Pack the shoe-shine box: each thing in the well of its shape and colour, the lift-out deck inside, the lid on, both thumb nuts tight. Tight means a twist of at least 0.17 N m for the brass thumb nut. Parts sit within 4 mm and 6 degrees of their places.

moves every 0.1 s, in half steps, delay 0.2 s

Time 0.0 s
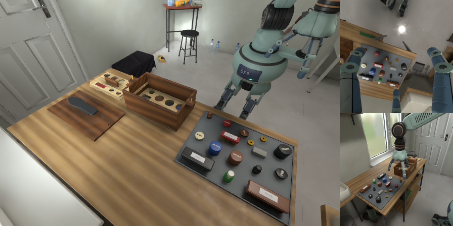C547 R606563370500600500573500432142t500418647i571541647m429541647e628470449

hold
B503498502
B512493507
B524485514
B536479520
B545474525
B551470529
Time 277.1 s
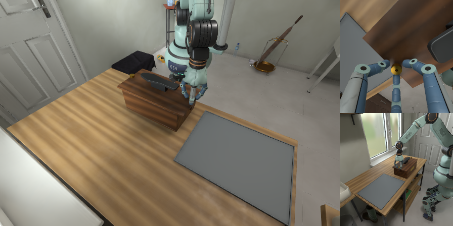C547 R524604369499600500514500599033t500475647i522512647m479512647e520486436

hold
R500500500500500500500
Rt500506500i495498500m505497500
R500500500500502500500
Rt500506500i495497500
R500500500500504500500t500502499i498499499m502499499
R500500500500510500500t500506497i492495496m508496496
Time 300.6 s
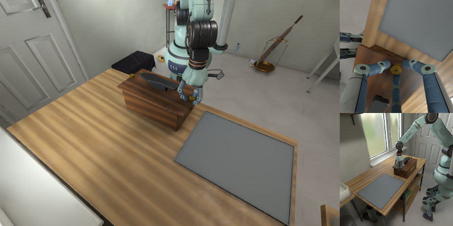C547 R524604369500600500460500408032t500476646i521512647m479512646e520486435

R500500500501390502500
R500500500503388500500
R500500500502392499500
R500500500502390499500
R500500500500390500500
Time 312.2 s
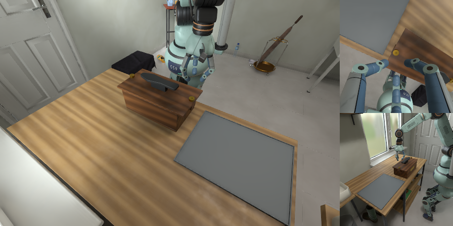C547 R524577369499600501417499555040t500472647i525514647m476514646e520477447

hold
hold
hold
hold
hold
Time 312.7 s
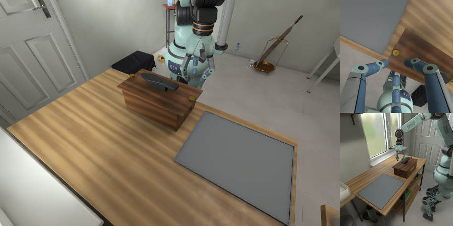C547 R524577369499600501417499555040t500472647i525514647m476514646e520477447

done
